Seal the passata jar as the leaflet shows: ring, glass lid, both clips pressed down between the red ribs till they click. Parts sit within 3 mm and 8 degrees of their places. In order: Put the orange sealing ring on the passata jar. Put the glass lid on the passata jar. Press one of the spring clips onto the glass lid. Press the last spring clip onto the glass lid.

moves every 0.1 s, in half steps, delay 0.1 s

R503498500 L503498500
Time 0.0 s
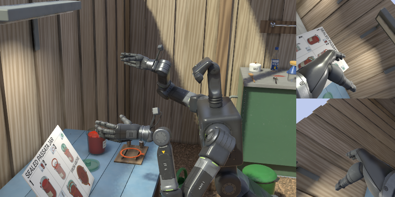C518 R470593712403488481481499598096t515488623i521606624m504606625r487607622l472604602e531649754 L464629575434490574575498566096t515512623i521394624m504394625r487393622l472396602e533708537

Rm500498500
Ri498500500m500481499r500489501l500498501
Ri496500500m500456485r500458494l502476507
Ri495500500m502444462r502436467l506446496
Rm502458456r503448447l507438468
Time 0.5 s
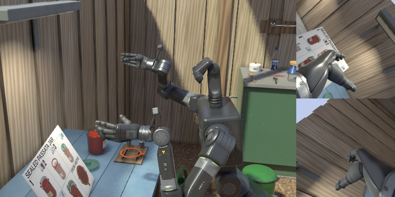C518 R470593712403488481481499598086t515488623i518605624m504574618r487579620l473590608e531649754 L464629575434490574575498566096t515512623i521394624m504394625r487393622l472396602e533708537

Ri498500500m502481468r502475456l504461454
Rl502488462
Rm500499494
Rm500500495r500501495l501501494
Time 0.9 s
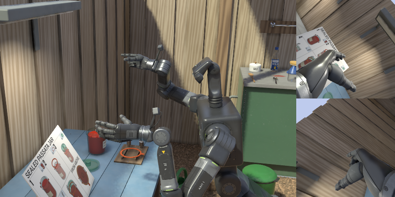C518 R470593712403488481481499598071t515488623i516605624m506543578r490539571l479539562e531649754 L464629575434490574575498566096t515512623i521394624m504394625r487393622l472396602e533708537

R504492498l500500498e494502495 L503494500
R506482499e481510482 L504482498e497492513
R507468498e474510472 L506468499e497480523
R507456501500500503500e476502466 L506456499500500503500e502468530
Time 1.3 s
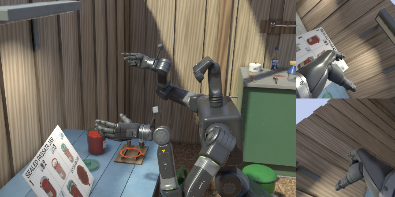C518 R471590712403488481481499598072t515488623i516605624m506544574r490540566l478539560e528650751 L465626575434490575575498566096t515512623i521394624m504394625r487393622l472396602e532706539

R507446501e477492461 L506446499e503458525
R506440499e474484456 L506440499e497448523
R501444498e480480461 L503444500e498450519
R500452497e488478467 L500452500e502454517
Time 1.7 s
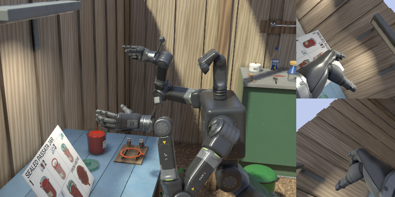C518 R472580712403487481481499598072t515488623i516605624m506544574r490540566l478539560e525649745 L466616575434489575575499566096t515512623i521394624m504394625r487393622l472396602e532699542

R500456500e491478473 L500456500e505458517
R503456500e493476474 L503456500e506458515
R502456501e494476472 L503454500e504456514
R501456498e494476472 L501456498e507458513
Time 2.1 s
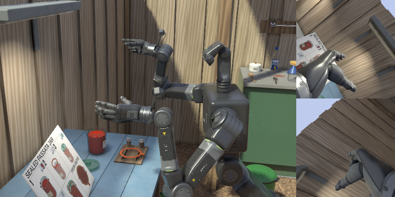C518 R471571712403487481481498598072t515488623i516605624m506544574r490540566l478539560e523644739 L465608575434490575575499566096t515512623i521394624m504394625r487393622l472396602e532691545

R501456498e492474471 L500456500e506458515
R500456500e492474471 L500458500e504458514
R500458500e492474471 L500458500e504458514
R500458500e492474471 L500460500e506458512
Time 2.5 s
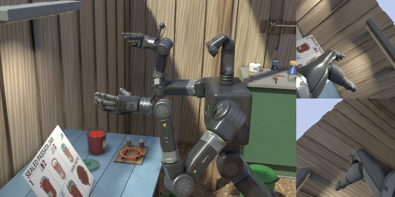C518 R471563712403487481481498598072t515488623i516605624m506544574r490540566l478539560e522639734 L465599575434489575575499566096t515512623i521394624m504394625r487393622l472396602e533682548

R501458498e490474467 L503456500e503456512
R503456500500500500500e489474463 L503456500e500456513
R500458500e488476460 L503458500501500498500e499458514
R502458501e488476457 L500460500e500460516
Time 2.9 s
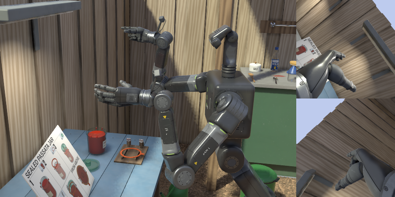C518 R471555712403487481481499598072t515488623i516605624m506544574r490540566l478539560e520635728 L465591575434489575575499566096t515512623i521394624m504394625r487393622l472396602e534674550

R500462500e487480452 L500462500e504462518
R503472500e490488449 L500470500e511470519
R503482500e488498444 L503482500e508480519
Re491504457 Le503492512
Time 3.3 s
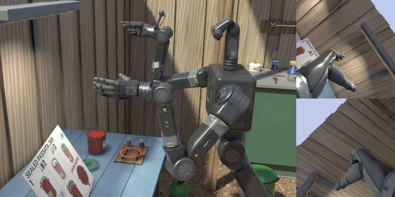C518 R470548712403487481481498598072t515488623i516605624m506544574r490540566l478539560e518631716 L464585575434490575575498566096t515512623i521394624m504394625r487393622l472396602e535666555

hold
R503496500500500500500
hold
hold
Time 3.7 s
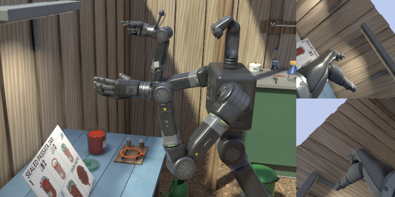C518 R470548712403488481481499598072t515488623i516605624m506544574r490540566l478539560e517632713 L464585575434490574575498566096t515512623i521394624m504394625r487393622l472396602e535667555

B500501500
B500508501
B499521504
L502498491500500500500 B498536506
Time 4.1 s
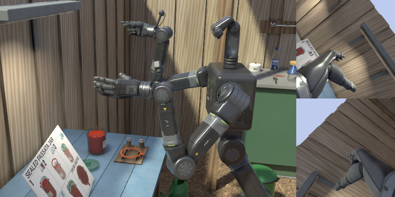C518 R470549711403488481481499598072t515488623i516605624m506544574r490540566l478539560e517632712 L465585574434490574575499566096t515512623i521394624m504394625r487393622l472396602e535667554

B497547508
B497551508
B497548508
B498539506
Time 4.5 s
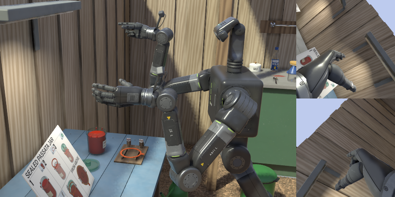C518 R469548682403488478478498597072t515488623i516605624m506544574r490540566l478539560e515631687 L467585545432489573573498568096t515512623i521394624m504394625r487393622l472396602e538666529

B499526504
B500511502
hold
hold
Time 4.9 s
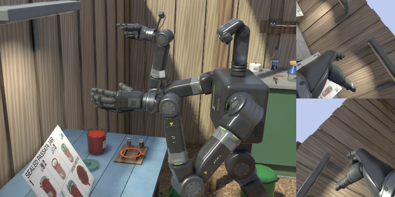C518 R468548676403488477477499597072t515488623i516605624m506544574r490540566l478539560e515632680 L467585539432490572573498569096t515512623i521394624m504394625r487393622l472396602e538666523

R504496498500500500500
hold
hold
hold
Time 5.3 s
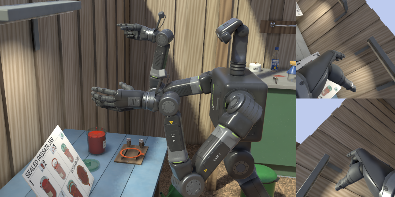C518 R468548677403488477477499597072t515488623i516605624m506544574r490540566l478539560e515631680 L467585540432490572573498569096t515512623i521394624m504394625r487393622l472396602e538666523

hold
hold
R498514496511496496500t500503501i500498501
R492528481525490491500t500508501i500492501
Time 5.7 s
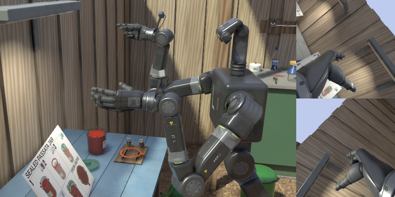C518 R468548677403488477477499597072t515488623i516605624m506544574r490540566l478539560e515631680 L467585540432490572573498569096t515512623i521394624m504394625r487393622l472396602e538666522

R485548468541484484500t500511501i500489501
R480558461549480480500t500512501i500488501
R476568456554476477500t500510497i499487492e536534549
R476570456556474478500t500511491i500487486e537528553
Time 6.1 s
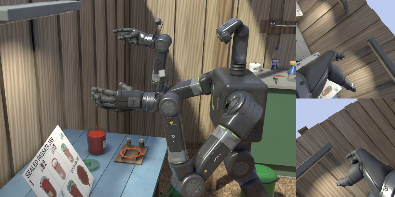C518 R465559670406506466466475591053t515500625i516592625m506544574r490540566l478539560e519637685 L467585540432490572573498569096t515512623i521394624m504394625r487393622l472396602e538666522

R479572455556474478500t500512484i500488483e536522551
R481574457556474478500t500510485i501491489e534516547 L503498500
R481574457556474478500t501510490i501490496
R482576458556472478500t501511496i501490499
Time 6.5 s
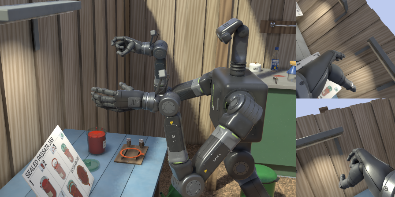C518 R461575661416534458446451569030t516515609i516576608m506544574r490540566l478539560e525642695 L467585540432490572573498569096t515512623i521394624m504394625r487393622l472396602e538666522

R485578458555472479500t502510499i501495500
R487580459555470479500t501503500i501496500
R489584459555468479500
R493584464552468480500t499499500i500498500
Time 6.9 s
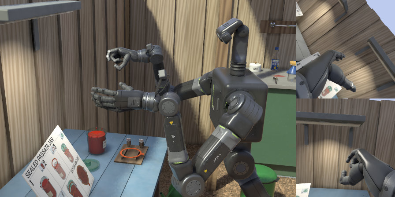C518 R457594652432563462427439531017t517524607i518568608m506543574r490540566l478539560e531642704 L467585540432490572573498569096t515512623i521394624m504394625r487393622l472396602e538666522

R497588465551466481500t500502500
R502592468551464481500t500504500
R507600472549462480500t500501499i500498499
R513604477546460480500t500505498i501494498m500500498r500500497l501500498
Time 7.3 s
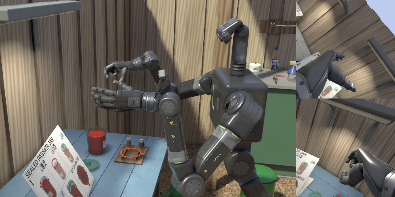C518 R458613646449582474416446491014t517526607i517567608m506543574r490540566l478539560e535641708 L467585540432490572573498569096t515512623i521394624m504394625r487393622l472396602e538666522

R521610483543458481500t500500499i500499499m501500500r500500499l501500500
R530614488541454481500t500504499i500497499m500500499r500500499l500500499
R538620494539452480500t500499501i499503501m500500502r500500501l500500501
R545622498536450480500
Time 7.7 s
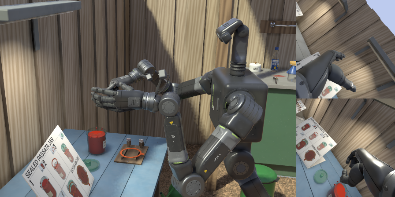C518 R463637644467593487419464453010t517529606i518564607m506543573r490540565l479539559e540642713 L467585540432490572573498569096t515512623i521394624m504394625r487393622l472396602e538666522

R553624501531448481500m500500501
R557620505525448481500
R564618510521448481500
R568616513518448481500
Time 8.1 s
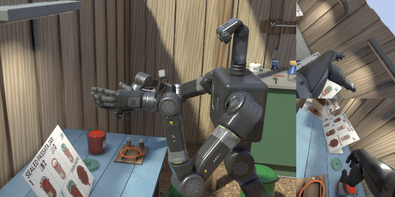C518 R473658645480598495435483426013t517527606i517566608m506543574r490540566l479539559e546644717 L467585540432490572573498569096t515512623i521394624m504394625r487393622l472396602e538666522

R570612517512448482500
R574606520508450483500
R571596520505454484500
R560582517506462487500
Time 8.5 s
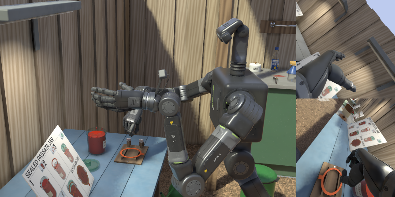C518 R487680649493600498463496407013t517527607i517566608m506543574r490540566l479539559e554646721 L467585540432490572573498569096t515512623i521394624m504394625r487393622l472396602e538666522

R547562512504470488500
R532542508503480492500
R518520504501490496500
hold
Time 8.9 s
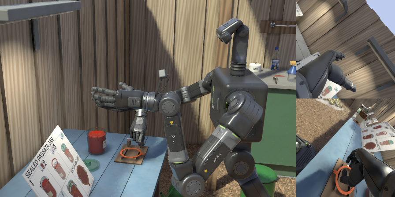C518 R495692651500600500481500402013t517527607i517566608m506543574r490540566l479539559e558648722 L467585540432490572573498569096t515512623i521394624m504394625r487393622l472396602e538666522

hold
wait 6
R501496498
hold
hold
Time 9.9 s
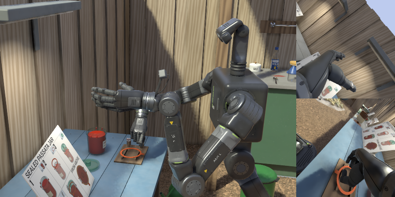C518 R496692651500600500481500402013t517527607i517566608m506543574r490540566l479539559e558648722 L467585540432490572573498569096t515512623i521394624m504394625r487393622l472396602e538666522

R503498500
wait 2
R505524504
R508550509
R508564512
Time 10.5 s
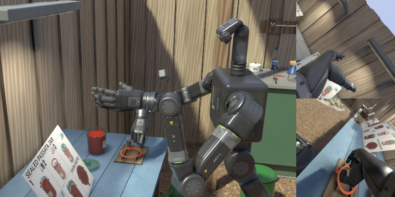C518 R496695652501600500481500402013t517527607i517566608m506543574r490540566l479539559e559648722 L467585540432490572573498569096t515512623i521394624m504394625r487393622l472396602e538666522

R507558511
R505548507
R503538502
R501522498
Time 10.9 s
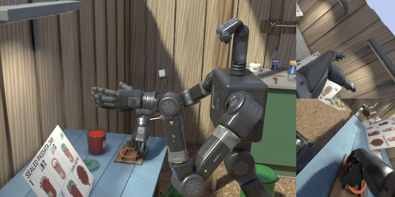C518 R497706654501600500481500402013t517527607i517566608m506543574r490540566l479539559e562651721 L467585540432490572573498569096t515512623i521394624m504394625r487393622l472396602e538666522

hold
R501498498
hold
Rt501505500i501495500
hold
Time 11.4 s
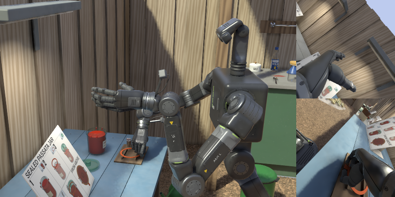C518 R497708654500600500481500402013t517527607i517566608m506543574r490540566l479539559e562652721 L467585540432490572573498569096t515512623i521394624m504394625r487393622l472396602e538666522

hold
Rt500502500i500495500
Ri500495500
Rt499502500i500495500
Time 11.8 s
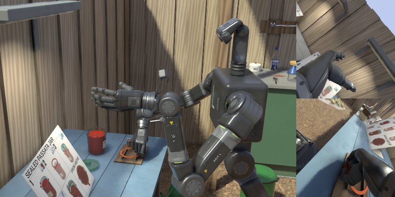C518 R497708654500600500481500402004t518532607i518560608m506543574r490540566l479539559e562652721 L467585540432490572573498569096t515512623i521394624m504394625r487393622l472396602e538666522

Rt500503500i501495500
Rt500500499i500499499
Rt500501498i500498498m500500498r500501499l500500499
Rm500500497r500501498l500501498
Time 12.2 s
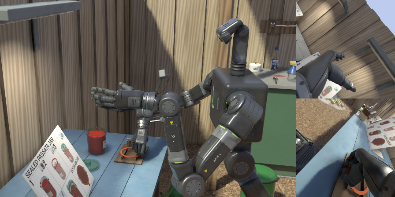C518 R497708654500600500481500402003t517533607i518558608m506543574r490540566l479539559e562652721 L467585540432490572573498569096t515512623i521394624m504394625r487393622l472396602e538666522

Rt500503499i500497499r500500497
Rm500500497r500500497l501501498
hold
hold
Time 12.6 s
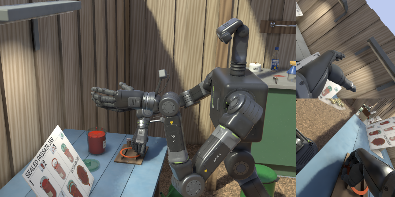C518 R497708654500600500481500402002t517533607i518558608m506543570r490540562l479540557e562652721 L467585540432490572573498569096t515512623i521394624m504394625r487393622l472396602e538666522

R500470500
R497438500
R488398503
R478378505500498500500e470456515
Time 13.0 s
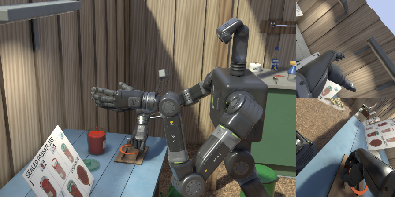C518 R496698654500600500481500402002t517533607i518558608m506543570r490541562l479540556e560649722 L467585540432490572573498569096t515512623i521394624m504394625r487393622l472396602e538666522

R466368511
R452372516500496500500
R427398524500496500500
R400426533500496500500
